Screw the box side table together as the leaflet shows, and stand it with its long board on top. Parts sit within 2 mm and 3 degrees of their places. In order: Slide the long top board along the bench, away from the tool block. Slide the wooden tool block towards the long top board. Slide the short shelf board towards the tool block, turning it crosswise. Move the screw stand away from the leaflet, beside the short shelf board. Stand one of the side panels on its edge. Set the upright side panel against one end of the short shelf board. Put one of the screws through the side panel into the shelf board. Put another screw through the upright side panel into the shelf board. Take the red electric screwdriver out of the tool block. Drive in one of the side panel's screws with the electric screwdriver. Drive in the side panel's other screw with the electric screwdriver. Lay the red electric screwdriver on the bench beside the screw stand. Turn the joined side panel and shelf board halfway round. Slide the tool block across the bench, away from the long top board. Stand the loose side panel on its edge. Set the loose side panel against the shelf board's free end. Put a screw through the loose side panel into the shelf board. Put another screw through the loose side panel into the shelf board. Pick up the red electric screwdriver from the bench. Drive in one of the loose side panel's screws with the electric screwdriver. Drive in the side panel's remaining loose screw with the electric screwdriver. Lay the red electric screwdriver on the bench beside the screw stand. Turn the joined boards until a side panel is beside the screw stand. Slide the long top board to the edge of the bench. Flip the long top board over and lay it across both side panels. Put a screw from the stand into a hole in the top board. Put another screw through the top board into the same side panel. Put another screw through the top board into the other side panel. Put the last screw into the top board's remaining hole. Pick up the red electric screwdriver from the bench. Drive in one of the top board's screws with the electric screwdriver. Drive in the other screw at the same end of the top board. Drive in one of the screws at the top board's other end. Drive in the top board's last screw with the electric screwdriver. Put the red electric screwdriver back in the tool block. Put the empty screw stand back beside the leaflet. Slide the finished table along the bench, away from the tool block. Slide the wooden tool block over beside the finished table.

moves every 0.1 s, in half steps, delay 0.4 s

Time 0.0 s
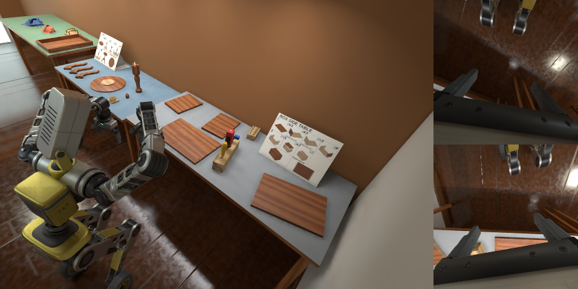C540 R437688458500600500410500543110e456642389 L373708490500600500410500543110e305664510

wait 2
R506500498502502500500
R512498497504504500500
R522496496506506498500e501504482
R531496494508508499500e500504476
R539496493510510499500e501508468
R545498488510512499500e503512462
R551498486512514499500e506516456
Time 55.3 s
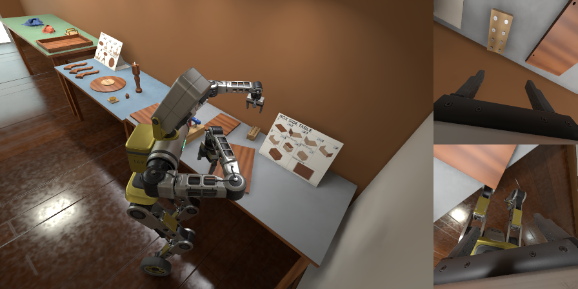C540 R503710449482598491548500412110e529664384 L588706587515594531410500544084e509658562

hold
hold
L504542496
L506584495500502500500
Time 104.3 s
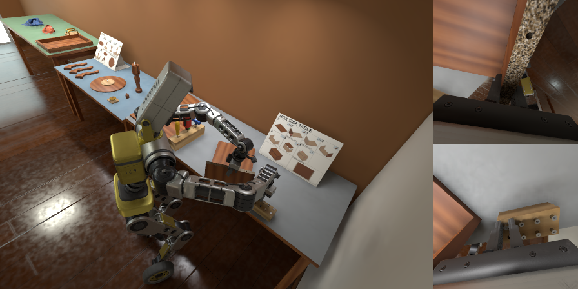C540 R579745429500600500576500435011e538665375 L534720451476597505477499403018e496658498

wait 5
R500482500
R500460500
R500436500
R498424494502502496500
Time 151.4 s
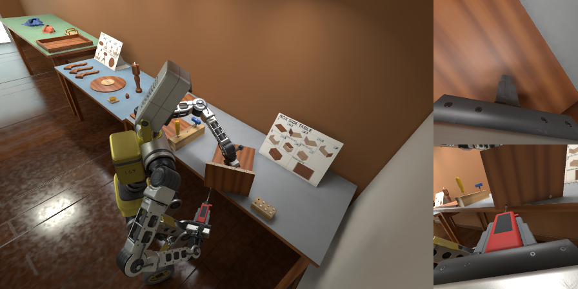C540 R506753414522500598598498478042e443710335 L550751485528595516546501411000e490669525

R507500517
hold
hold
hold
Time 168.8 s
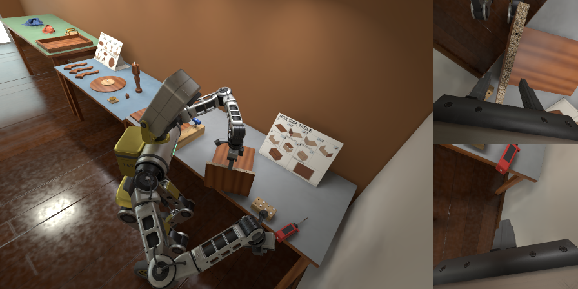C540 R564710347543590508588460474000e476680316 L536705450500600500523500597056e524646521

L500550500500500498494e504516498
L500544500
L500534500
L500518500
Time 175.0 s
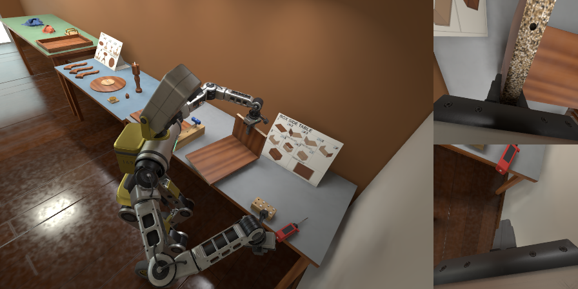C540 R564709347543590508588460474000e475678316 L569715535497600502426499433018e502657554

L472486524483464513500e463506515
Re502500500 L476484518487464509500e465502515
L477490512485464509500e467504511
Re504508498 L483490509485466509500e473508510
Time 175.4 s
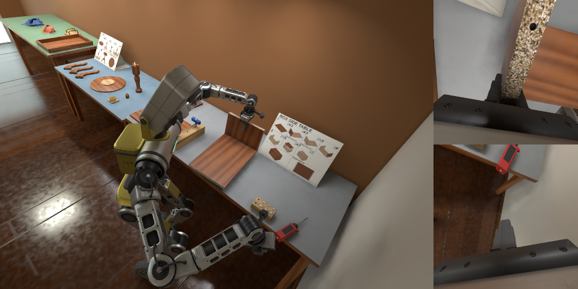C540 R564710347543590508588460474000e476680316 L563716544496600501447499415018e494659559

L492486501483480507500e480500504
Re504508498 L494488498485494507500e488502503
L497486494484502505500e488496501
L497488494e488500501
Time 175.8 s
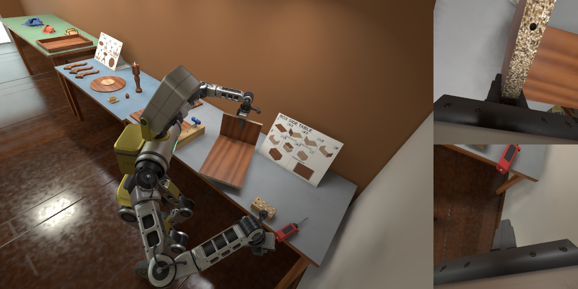C540 R564710347543590508588460474000e476679316 L559715548496600499470498405018e490660561

Le490498503
L497490494482500505500
L498488494480500504500
L497488494480498502500
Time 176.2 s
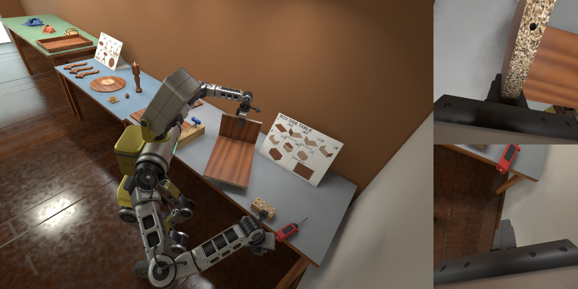C540 R564710347543590508588460474000e476679316 L559715549497600498475497403018e489660561

hold
hold
L495488494484502505500
hold
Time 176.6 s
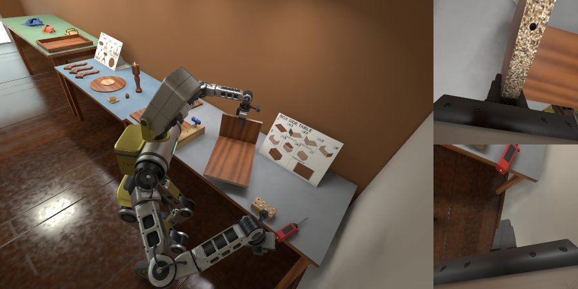C540 R564710347543590508588460474000e476679316 L559715549497600495475494403018e489660561

L497500494484500503500
L496522496490498501500
L496536498494498502500
L494534498494500503500
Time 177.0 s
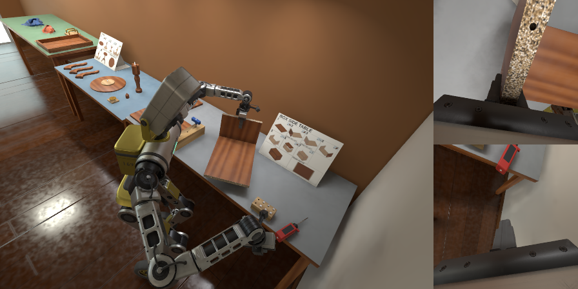C540 R564710347543590508588460474000e476679316 L559715549497600494475494403018e488660562

L496520496490500505500
L495508494486500505500
L497498494
hold
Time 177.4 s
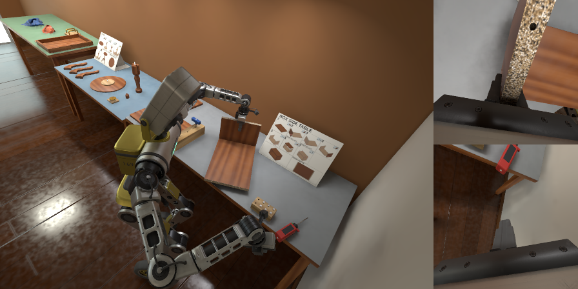C540 R564710347543590508588460474000e476679316 L559724549500600500476500403018e488662562

L494504496500500500537
hold
hold
L498504502
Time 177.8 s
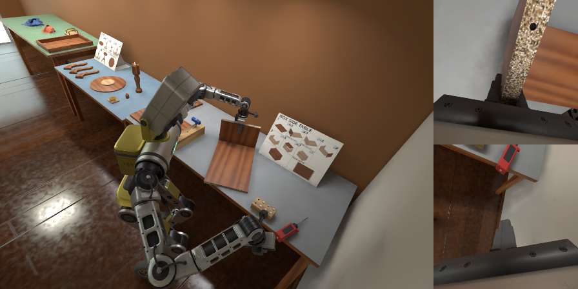C540 R564710347543590508588460474000e476679316 L559726549500600500476500403018e488662562

hold
hold
hold
L500494500
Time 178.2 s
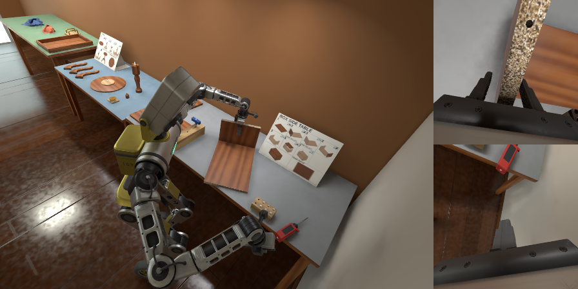C540 R564710347543590508588460474000e476679316 L559726548500600500476500403055e488663562

L500484500
L500458500
L498436500
L500424500
L498424498502502500507
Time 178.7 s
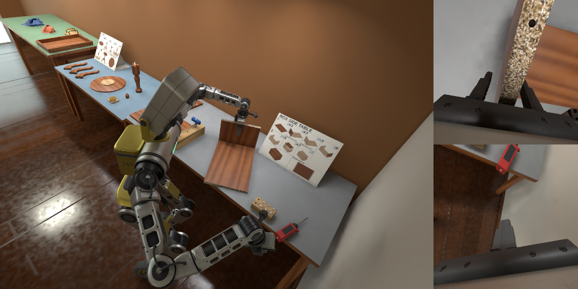C540 R564710347543590508588460474000e476679316 L559725548500600500476500403055e488662562

L495428484510518503500
L489438465517534507508
L485458443523546510500e523474486
L482482430525552510507e525476484
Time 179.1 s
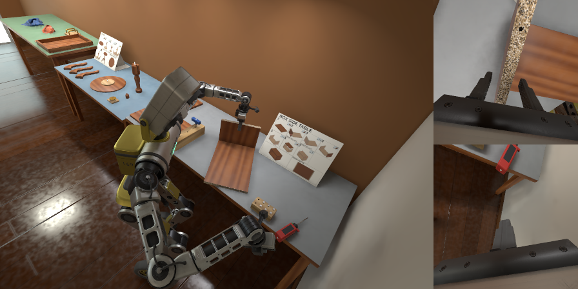C540 R564710347543590508588460474000e476679316 L558712548500600500476500403056e488660562

L480500422525554510500e532482481
L479514418523554510506e536484477
L479524414523556512500e542484471
L479530412523554510505
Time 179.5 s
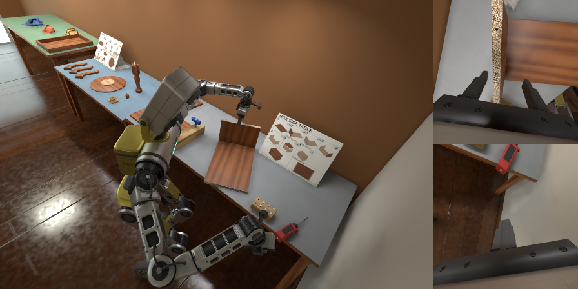C540 R564710347543590508588460474000e476679316 L556701541497599511455509411070e491656560

L481538412523554510500
L483542414521554510504
L483544416521552512500
L483546416521552512500
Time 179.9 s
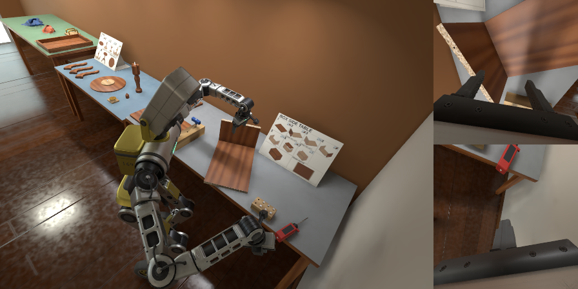C540 R564710347543590508588460474000e476679316 L552703524499595530423519439083e498653555

L487550419519552510500
L489552419519554510500
L488554421521554512500
L490556421521554512500e550520404
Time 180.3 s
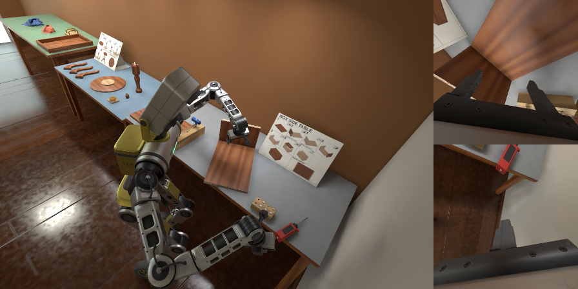C540 R564710347543590508588460474000e476679316 L547713503508588547403519482092e515652540

L492558425521556512500e540522401
L493556433519552512500
L497536460511532507500
L499512486502512502500
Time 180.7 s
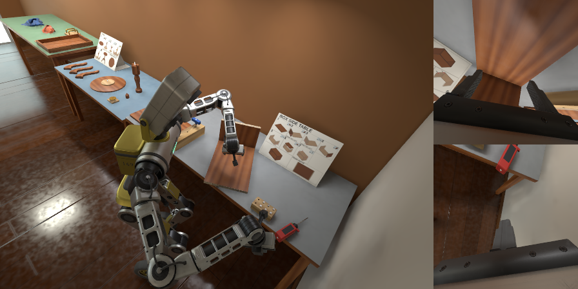C540 R564710347543590508588460474000e476679316 L544724486522581555404510524092e527656521

hold
hold
hold
hold
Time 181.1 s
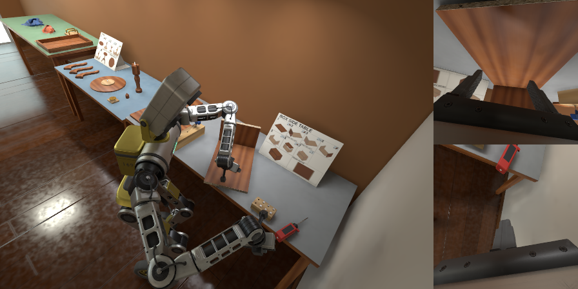C540 R564710347543590508588460474000e476680316 L544734474534576555415500553092e531659508

B499500498
B498500490
B496500478
L500498498 B494500466
R498500498 B492500456
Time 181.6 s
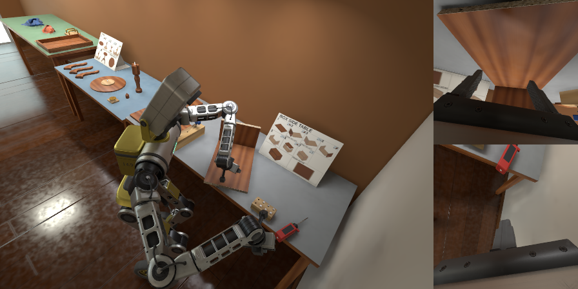C540 R564710347543590508588460474000e476680316 L543734474534577554415500553092e531659509

L500500498 B491501447
R498500498 B490501438
L500500498 B488501431
B487501426
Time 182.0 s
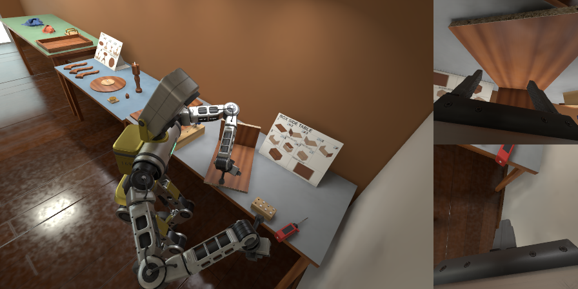C540 R555710338544590505586460467000e462680313 L544734467538577552419500559092e534659500

R498500500 B486501423
B486501421
B486501421
B487501423
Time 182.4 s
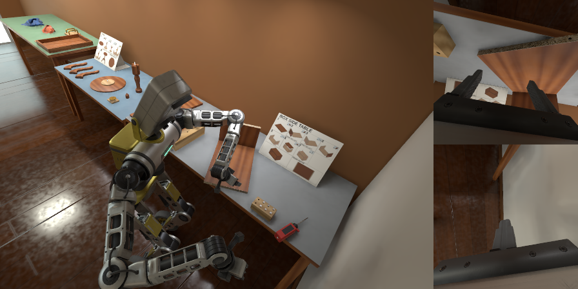C540 R528710319544590496578460451000e431680313 L543734447547577544432500573092e540659481

B487501426
B488501431
B489500438
B491500447
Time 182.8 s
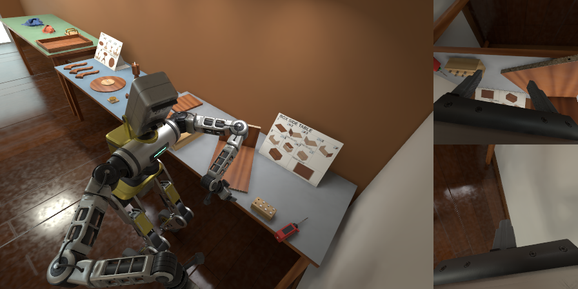C540 R492710303542590486564460435000e395680320 L535734424556577532451500587092e541659458

R502500500 B493500456
B494501466
L502502502 B496500478
R502500500 B498500490
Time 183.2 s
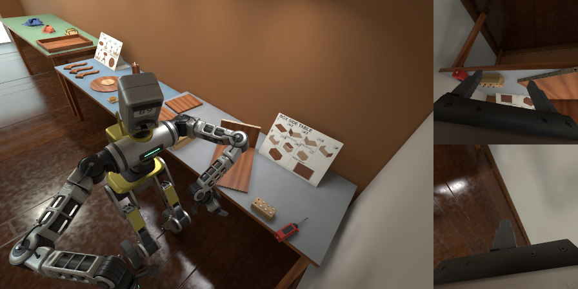C540 R458710296538590478550460423000e369680331 L526734407561577520469500595092e538659439

R504500500 L502500502 B497500500
B490500508
B480500515
B469499522
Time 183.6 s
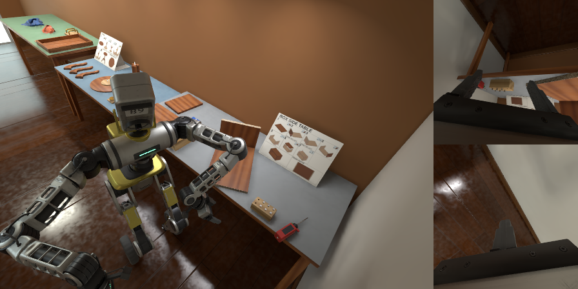C540 R443710296536590475543460419000e360680337 L520734400563577514478500598092e536659432

R500498502 B461499528
B453499534
L500500502 B446498539
R502498502 B440497544
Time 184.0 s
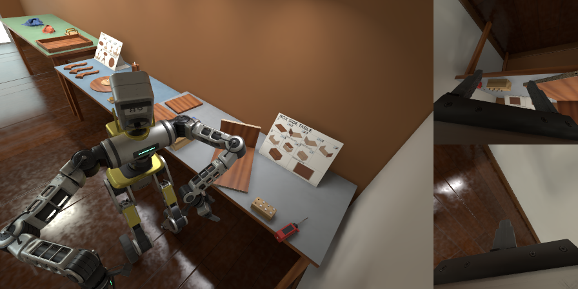C540 R445710301537590476545460420000e360680340 L518734407562577516475500597092e532659443

B436497548
B433497550
R500500500 B431497551
B430497552
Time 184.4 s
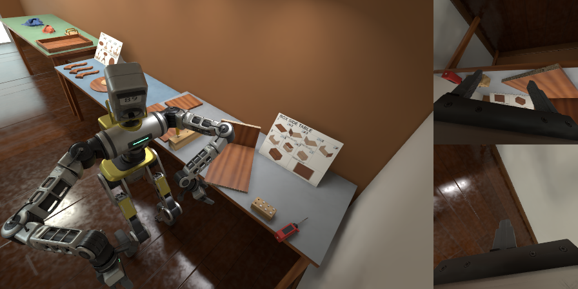C540 R447710317538590479552460425000e359680347 L510734429560577521466500594092e521659464

B431497551
B433497549
B437497547
B441497544
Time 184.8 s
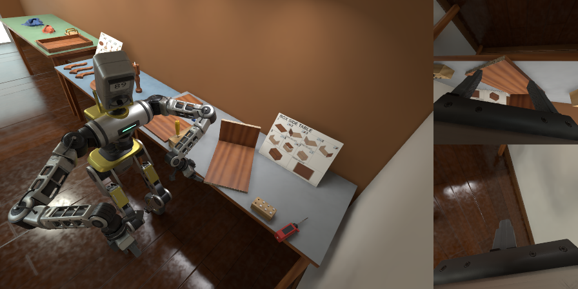C540 R446710347541590486564460434000e354680363 L490734468556577531451500587092e492659508

B447498539
B454498534
B463499528
R500502498 B472499522
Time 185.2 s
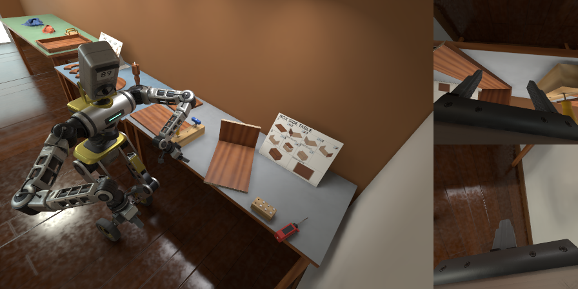C540 R442710372543590492573460444000e348680375 L467734498551577539439500579092e464659538

B481500514
R500502498 L500500498 B490500507
hold
L502502498
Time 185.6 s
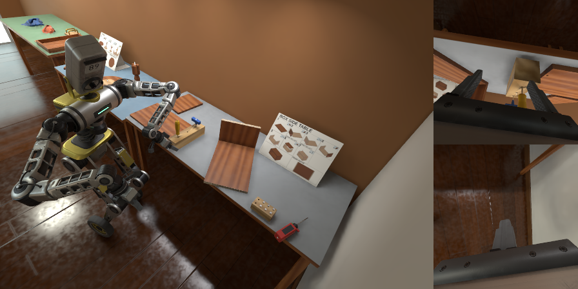C540 R437710388544590496578460452000e344680381 L450734516547577544432500573092e445659554

R500500498
hold
hold
hold
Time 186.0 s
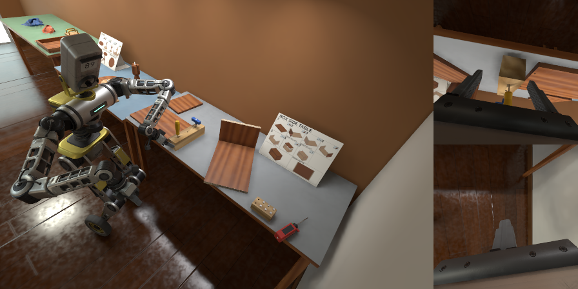C540 R435710391544590497579460453000e343680382 L446734519546577545430500572092e442659556

L502504530500494500500
L503508556500488500500
L511524557
L521538540
L526546530
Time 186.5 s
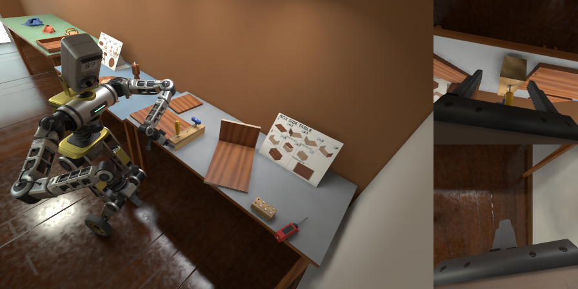C540 R435710391544590497579460453000e343680382 L446734520546577545430500572092e442659557

L526546528500500500497
L524544528
L522538524
L515524515
